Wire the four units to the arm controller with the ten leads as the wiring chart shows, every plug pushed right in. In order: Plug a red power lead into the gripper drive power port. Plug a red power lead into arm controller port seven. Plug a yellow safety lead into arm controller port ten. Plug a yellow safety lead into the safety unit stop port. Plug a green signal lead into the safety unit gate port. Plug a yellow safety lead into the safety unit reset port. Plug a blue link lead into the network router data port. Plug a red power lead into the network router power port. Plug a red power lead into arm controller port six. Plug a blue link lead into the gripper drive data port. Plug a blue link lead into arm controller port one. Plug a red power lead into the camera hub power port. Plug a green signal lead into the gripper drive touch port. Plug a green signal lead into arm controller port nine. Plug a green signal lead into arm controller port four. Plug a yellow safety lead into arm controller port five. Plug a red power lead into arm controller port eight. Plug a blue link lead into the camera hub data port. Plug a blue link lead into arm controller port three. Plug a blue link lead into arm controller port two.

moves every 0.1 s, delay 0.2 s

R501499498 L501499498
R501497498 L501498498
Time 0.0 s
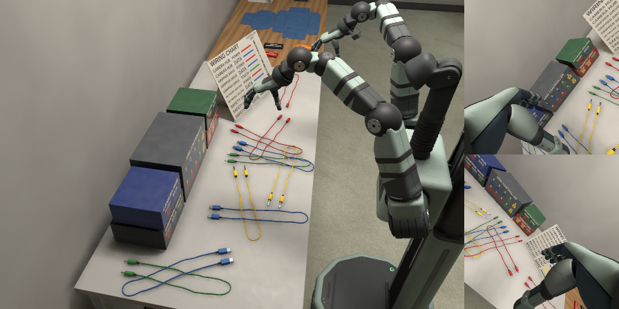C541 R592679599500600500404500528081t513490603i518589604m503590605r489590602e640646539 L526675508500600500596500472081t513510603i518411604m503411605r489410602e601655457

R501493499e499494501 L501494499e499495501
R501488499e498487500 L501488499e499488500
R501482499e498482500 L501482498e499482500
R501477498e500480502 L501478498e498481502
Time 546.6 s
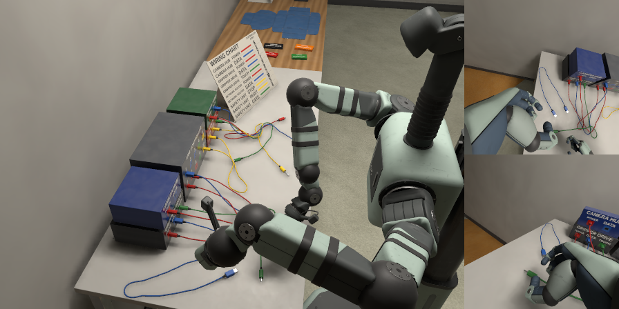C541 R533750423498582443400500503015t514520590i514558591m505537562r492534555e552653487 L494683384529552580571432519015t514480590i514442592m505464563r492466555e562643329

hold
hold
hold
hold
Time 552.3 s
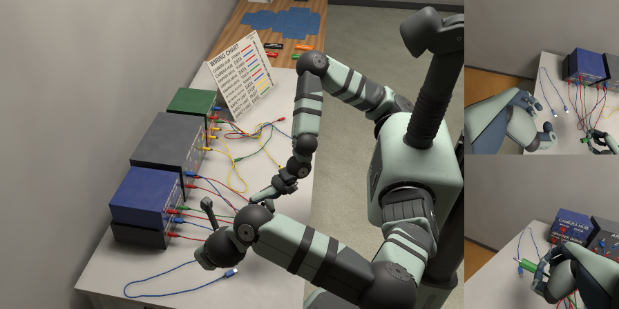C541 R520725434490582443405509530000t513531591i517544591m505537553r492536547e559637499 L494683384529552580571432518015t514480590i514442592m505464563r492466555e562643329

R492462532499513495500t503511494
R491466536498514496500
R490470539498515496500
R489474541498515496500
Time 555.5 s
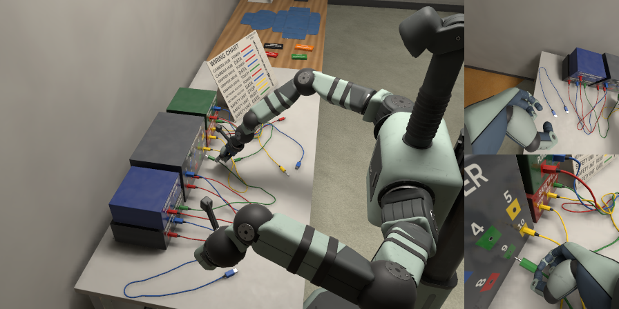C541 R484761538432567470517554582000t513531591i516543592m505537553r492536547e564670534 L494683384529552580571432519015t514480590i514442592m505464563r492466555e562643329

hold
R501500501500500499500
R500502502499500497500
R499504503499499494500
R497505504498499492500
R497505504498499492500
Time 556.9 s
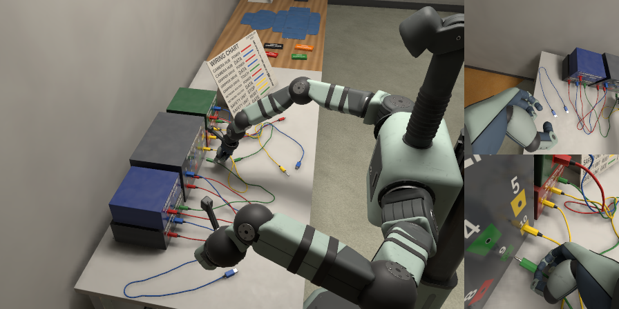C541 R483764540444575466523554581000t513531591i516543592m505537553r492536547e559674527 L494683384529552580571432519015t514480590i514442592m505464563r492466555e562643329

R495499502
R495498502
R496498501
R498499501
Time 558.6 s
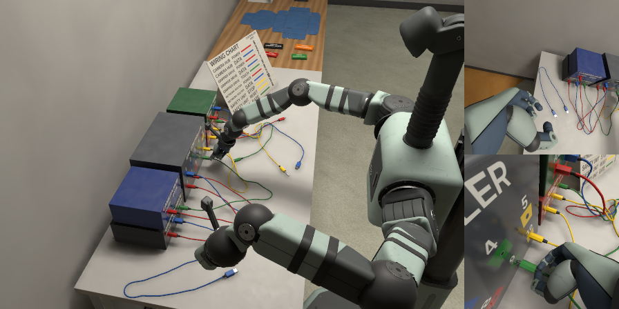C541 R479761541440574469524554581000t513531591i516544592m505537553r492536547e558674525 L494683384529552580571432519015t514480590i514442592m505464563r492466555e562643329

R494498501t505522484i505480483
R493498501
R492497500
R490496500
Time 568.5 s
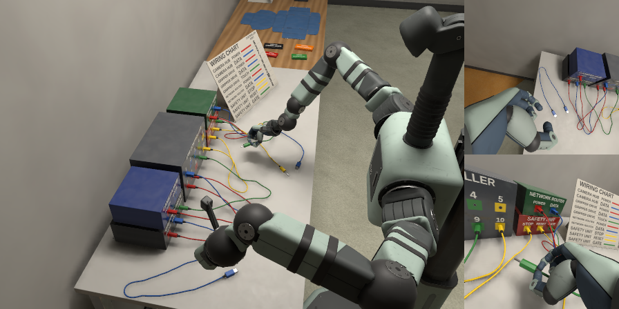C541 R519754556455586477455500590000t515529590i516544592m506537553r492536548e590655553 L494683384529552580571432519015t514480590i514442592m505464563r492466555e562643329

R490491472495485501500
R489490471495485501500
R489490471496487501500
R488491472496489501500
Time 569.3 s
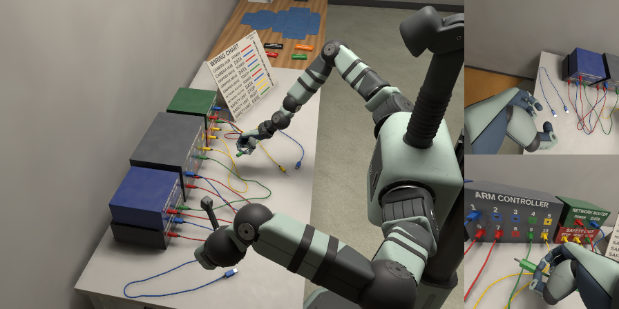C541 R509748533465582454428508569000t515529590i516544592m506537553r492536548e586652550 L494683384529552580571432519015t514480590i514442592m505464563r492466555e562643329

R487494477498498499500
R487494477498498500500
R488494480498500499500
R490494484497503499500
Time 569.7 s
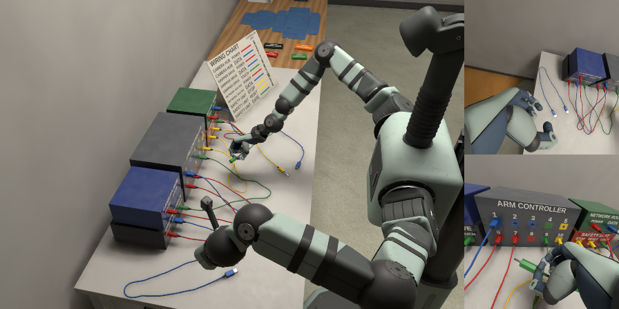C541 R503745522468580449425512566000t515529590i516544592m506537553r492536548e580650545 L494683384529552580571432519015t514480590i514442592m505464563r492466555e562643329

R494495493497508499500
R498495502498513499500
R500494507498516499500
R501495510497517499500
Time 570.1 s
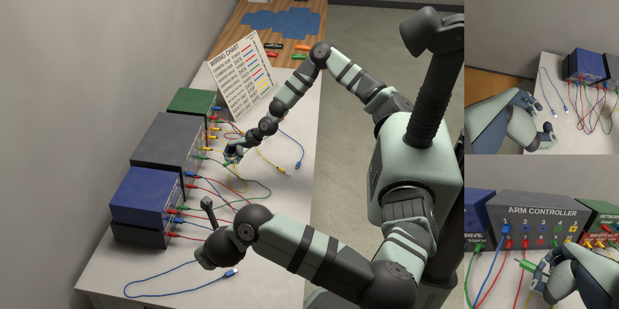C541 R498743515467579448429515569000t515529590i516544592m506537553r492536548e575649541 L494683384529552580571432519015t514480590i514442592m505464563r492466555e562643329

R501496511497518498500
R501496511497518498500
R501496510497518499500
R501497511498518499500
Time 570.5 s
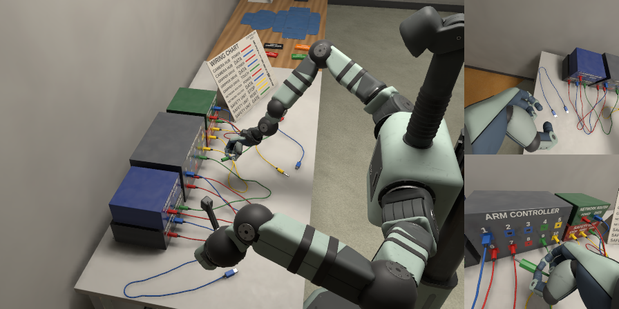C541 R498741520456578455450520584000t515529590i516544592m506537553r492536548e574647538 L494683384529552580571432519015t514480590i514442592m505464563r492466555e562643329

R499499512499518499500
R497502513499518499500
R496504515499518499500
R495505516500518500500
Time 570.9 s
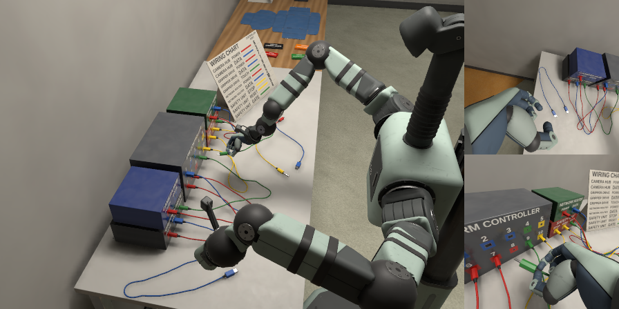C541 R497740525446577467475523594000t515529590i516544592m506537553r492536548e571647535 L494683384529552580571432519015t514480590i514442592m505464563r492466555e562643329

R494506516500518500500
R494506515500518500500
R492505513500515500500
R490505512500512500500
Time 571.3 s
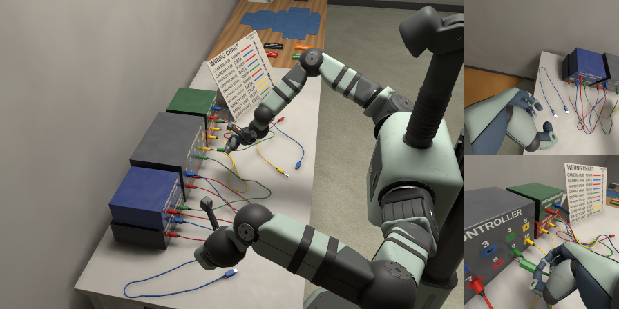C541 R494743532440578482502524597000t514529590i516544592m506537553r492536548e565651530 L494683384529552580571432519015t514480590i514442592m505464563r492466555e562643329

R487504509500507500500
R486503506
R488502504
R493501503
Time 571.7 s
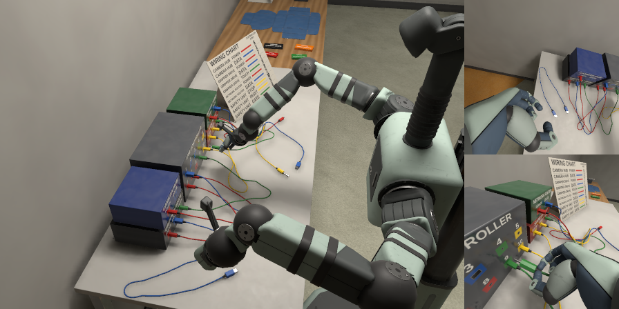C541 R489745538437578493520524595000t514529590i516544592m506537553r492536548e560656524 L494683384529552580571432519015t514480590i514442592m505464563r492466555e562643329

R497500501
hold
hold
hold
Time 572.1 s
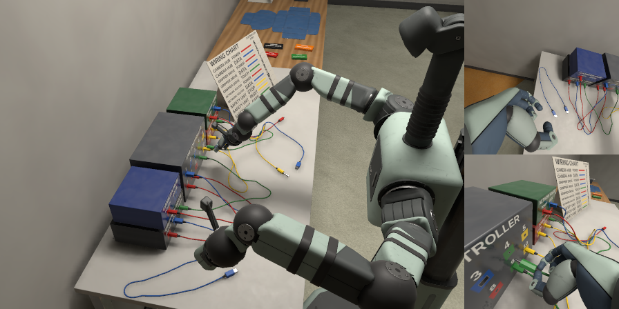C541 R484746539437578493520524595000t514529590i516544592m506537553r492536548e558659522 L494683384529552580571432519015t514480590i514442592m505464563r492466555e562643329

R499500504499502497500
R497500506499503493500
R495500506498504491500
R494500506498504491500
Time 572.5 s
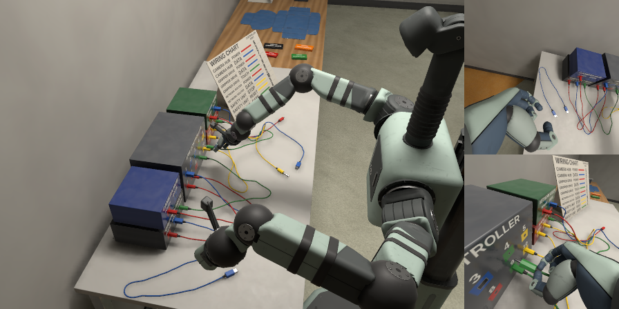C541 R483746540441581494523524594000t514529590i516544592m506537553r492536548e557660520 L494683384529552580571432519015t514480590i514442592m505464563r492466555e562643329

R494500504499502495500
R494500502
R496499503500500500500
R498499502
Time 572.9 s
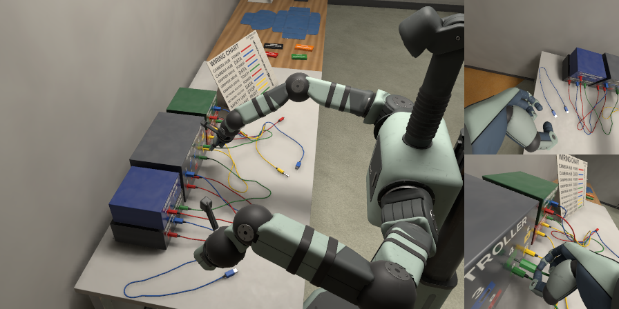C541 R480746541448585495529523593000t514529590i516544592m506537553r492536548e554664515 L493683384529552580571432519015t514480590i514442592m505464563r492466555e562643329

R499499501
hold
R500500501500500500500t501506498
Rt501507497i501494496
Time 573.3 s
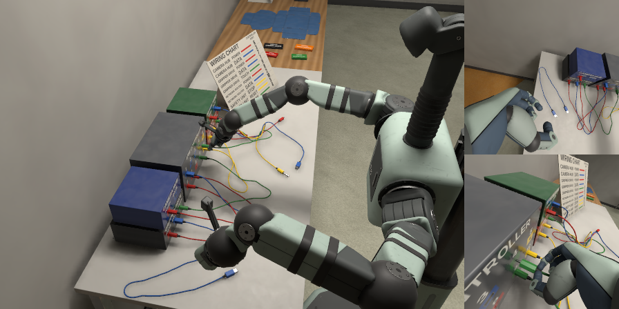C541 R479746542448585495529523593000t514529590i516544592m506537553r492536548e553666514 L494683384529552580571432519015t514480590i514442592m505464563r492466555e562643329

R501499500t501508497i501493496
Rt501509496i501492495
Rt502510495i502491494
Rt502513493i502488492
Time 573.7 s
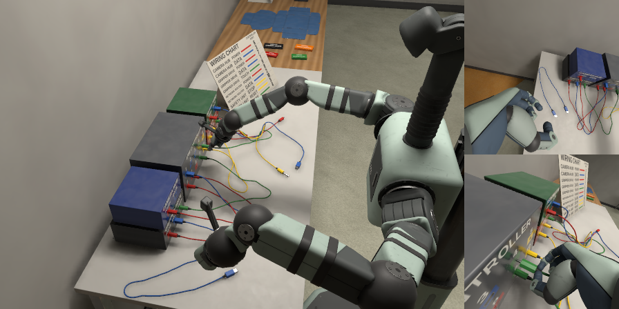C541 R479746542448585495529523593000t514530590i516544592m506537553r492536548e553666513 L494683384529552580571432519015t514480590i514442592m505464563r492466555e562643329

R500498500501501503500t503519488i503483487
R501498500501501505500t503517490i503485489
R498497501501501505500t504518489i504484488
R496498501501501503500t504520487i504482486
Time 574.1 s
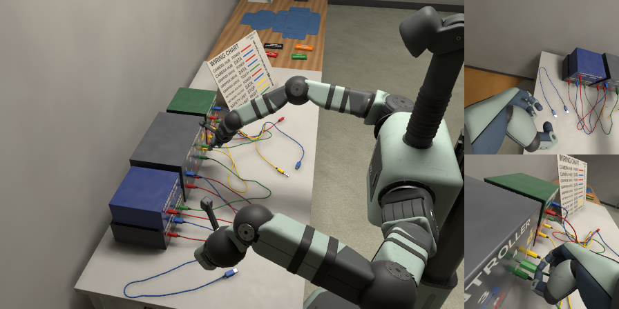C541 R479746542446584496529523593000t513530590i516544591m506537553r492536548e553666514 L494683384529552580571432519015t514480590i514442592m505464563r492466555e562643329

R494498501t505521485i505480483
R493498501500500501500m500501499
R492497501
R491497501i505480484
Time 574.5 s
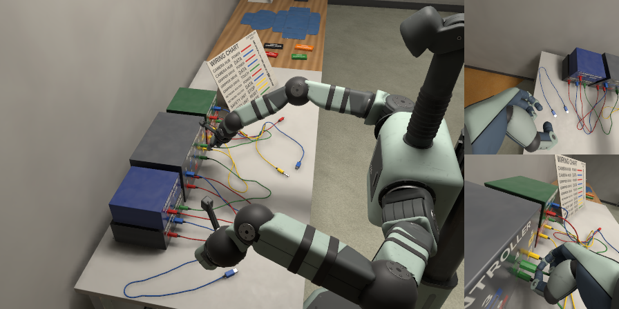C541 R478746542444583497529523593000t513531590i516544592m506537553r492536547e553666514 L494683384529552580571432519015t514480590i514442592m505464563r492466555e562643329

R489497501
R490497501
R491496500
hold
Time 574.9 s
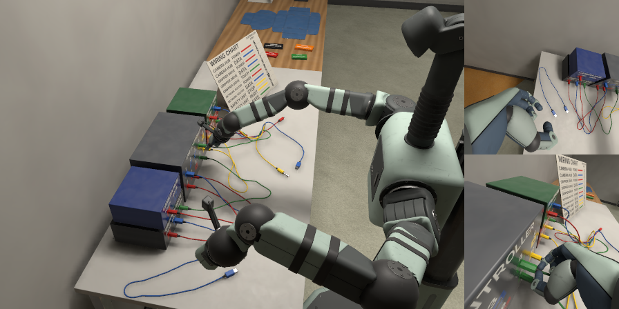C541 R476746543444583497530523593000t513531590i516544592m506538552r492536547e553669511 L494682384529552580571432519015t514480590i514442592m505464563r492466555e562643329

hold
R497498501
R501499500
R502500500t504515492i503487490m500499502r500500501
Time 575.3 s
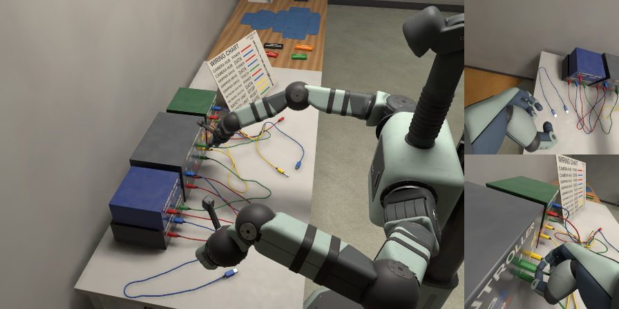C541 R476746542444583497530523593000t513531591i516544592m506538552r492536547e552669511 L494682384529552580571432519015t514480590i514442592m505464563r492466555e561643329

Rt502502498i500502497m500499503r500499504
Rt501491501i498513500m500498507r500500506
Rt501488501i498514500m500499508r500499505
R502499501t501487502i498512501r500499504
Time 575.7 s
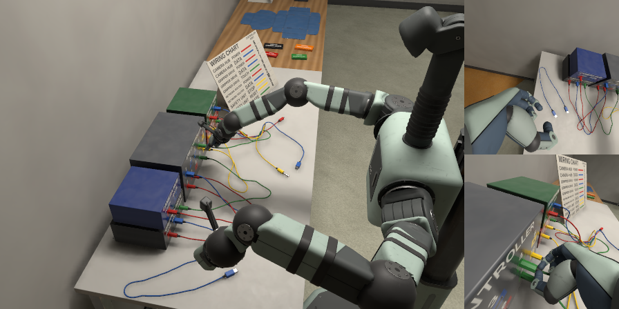C541 R476746542443582497529524593000t513531590i516546590m506537555r492535550e553667513 L493683384529552580571432519015t514480590i514442592m505464563r492466555e562643329

Rt500495499i499504500
Rt500500499
R503499501
R505495500
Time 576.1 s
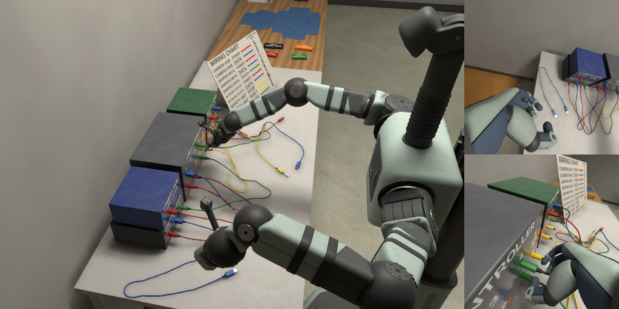C541 R476746542443582497529523593016t514519591i514559591m506536562r492534555e553667513 L493683384529552580571432519015t514480590i514442592m505464563r492466555e562643329

R509490499
R515484499
R520479499500499500500
R520478499500497500500
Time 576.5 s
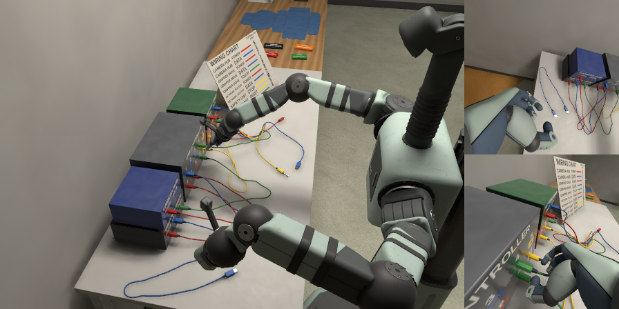C541 R479743542443582497529523593014t514521590i514559591m506536562r492534555e554664515 L493683384529552580571432519015t514480590i514442592m505464563r492466555e562643329

R518482500500494500500
R515489501501489500500
R511494501502485500500e516490520
R510497502502484500500
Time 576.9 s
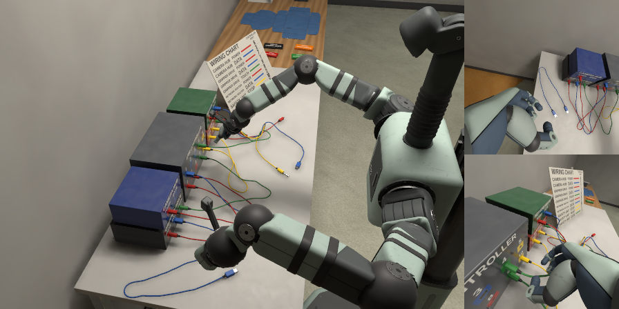C541 R487735541443582493522523595014t514521590i514559591m506536562r492534555e560652522 L494683384529552580571432518015t514480590i514442592m505464563r492466555e562643329

R511497502501483500500
R512497502501482500500
R513498502502482500500
R515498502502483501500
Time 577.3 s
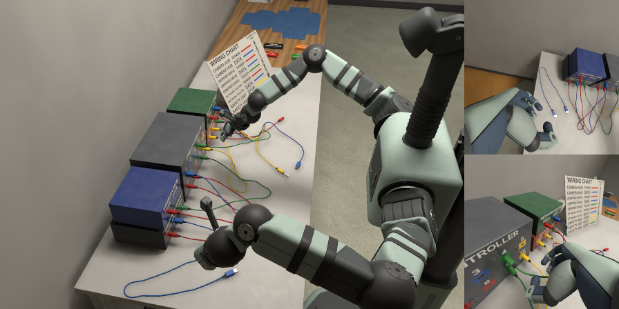C541 R491734541446582481497520598014t514521590i514559591m506536562r492534555e568647532 L493683384529552580571432519015t514480590i514442592m505464563r492466555e562643329

R516498502501483501500
R516498502501482500500
R517498502501482500500
R518499502501483501500
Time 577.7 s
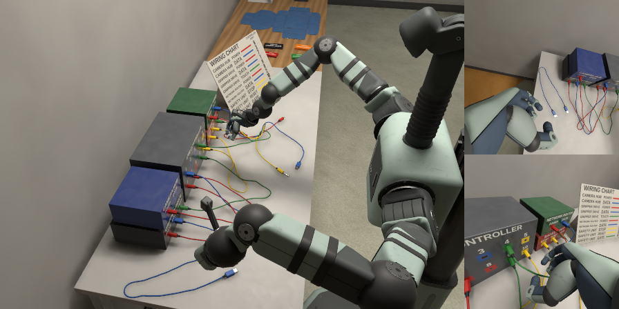C541 R498733541453583469471518594014t514521590i514559591m506536562r492534555e578644540 L494683384529552580571432519015t514480590i514442592m505464563r492466555e562643329

R519499502501483501500
R519499502501482501500
R519499502502482501500
R520500502501483501500
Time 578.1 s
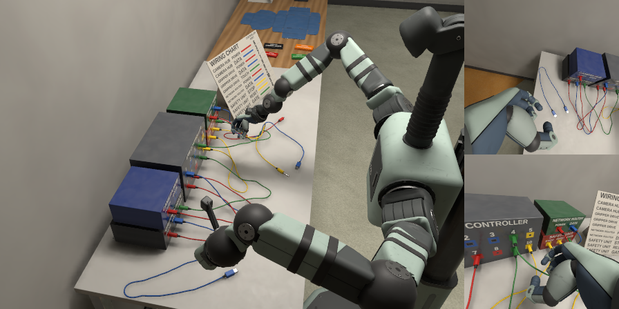C541 R505733541462583459446516583014t514521590i514559591m506536562r492534555e589644548 L494683384529552580571432519015t514480590i514442592m505464563r492466555e562643329

R521500502501483501500
R521500502501482501500
R521501501501482501500
R521502501501482502500
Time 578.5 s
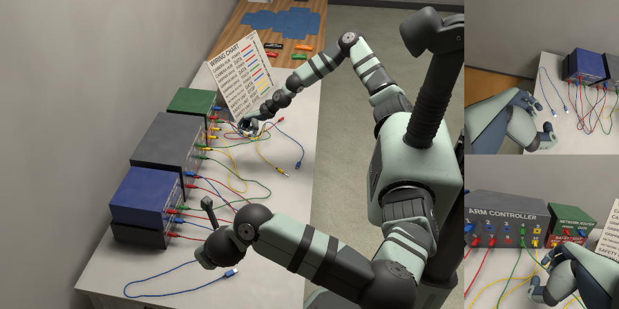C541 R515733542474583451423513563014t514521590i514559591m506536562r492534555e603647556 L494683384529552580571432519015t514480590i514442592m505464563r492466555e562643329

R521502501500482502500
R520502502500483501500e516509506
R520502501501483501500
R520503501500482501500
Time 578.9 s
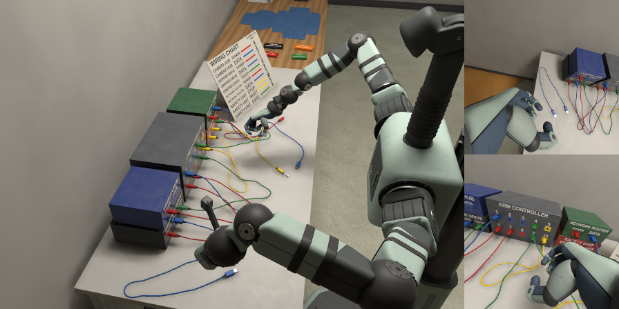C541 R523734542484583446410511543014t514521590i514559591m506536562r492534555e610649558 L494683384529552580571432519015t514480590i514442592m505464563r492466555e562643329

R520504501500482502500
R519505501500483502500
R518505501500483501500
R519506500500482501500
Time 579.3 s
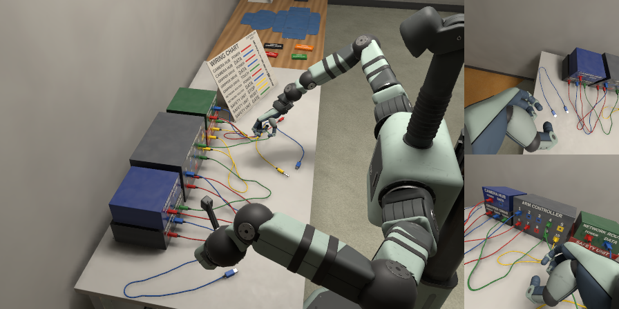C541 R532736543497583444402508517014t514521590i514559591m506536562r492534555e615652560 L494683384529552580571432519015t514480590i514442592m505464563r492466555e562643329

R518506500500482501500
R516507500499483501500
R515508500499483501500
R514508500499482502500
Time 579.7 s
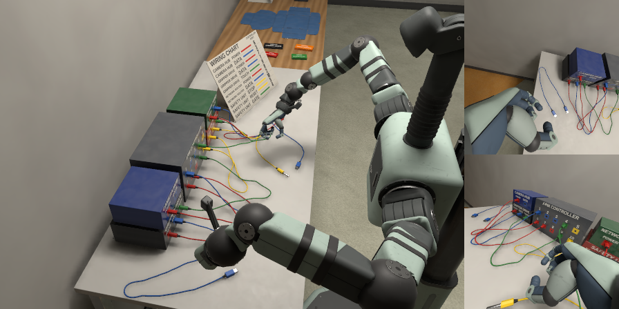C541 R540739543510583445401506490014t514521590i514559591m506536562r492534555e614653560 L494683384529552580571432519015t514480590i514442592m505464563r492466555e562643329

R514509499499482502500
R513510499499483501500
R511511499500483501500
R510512499499482501500
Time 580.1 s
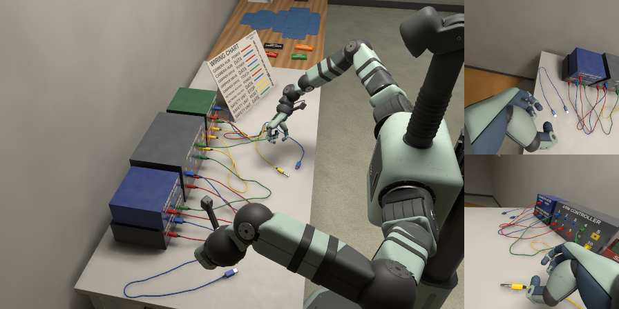C541 R547743543525582448408503460014t514521590i514559591m506536562r492534555e607656560 L494683384529552580571432519015t514480590i514442592m505464563r492466555e562643329

R508513499499483501500
R507515499499486501500
R506515499499489501500
R504512499500493500500
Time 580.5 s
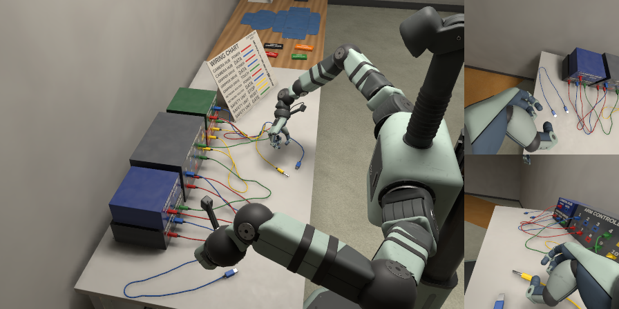C541 R551750543536582455421500438014t514521590i514559591m506536562r492534555e599661558 L494683384529552580571432519015t514480590i514442592m505464563r492466555e562643329

R502508500
R502504500
hold
hold
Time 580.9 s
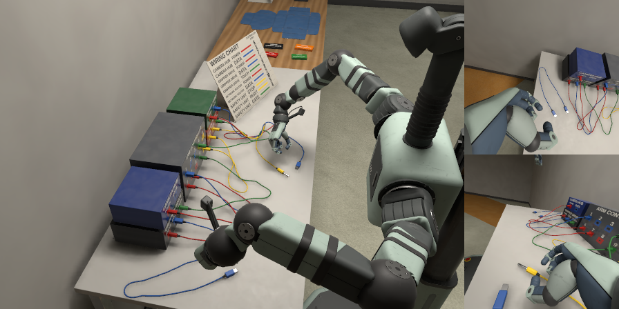C541 R552754544539582457425500433014t514521590i514559591m506536562r492534555e596665558 L494683384529552580571432519015t514480590i514442592m505464563r492466555e562643329

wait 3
R500499499
hold
hold
R501499499
hold
R500500499t500501500i500499500
R497505496t500502500i500498500
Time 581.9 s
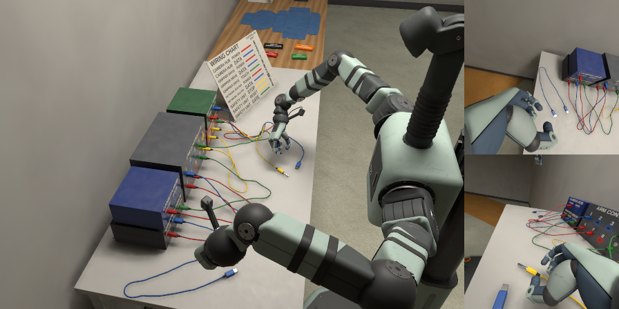C541 R552754543538582457425500434014t514521590i514559591m506536562r492534555e596665558 L494683384529552580571432519015t514480590i514442592m505464563r492466555e562643329

R494511492500499501500t501506498i501494498m500500499r500500499
R490519488t500501500i500499500m499500500r500500501
R487524486500499500500r500500501
R490524489m500500501
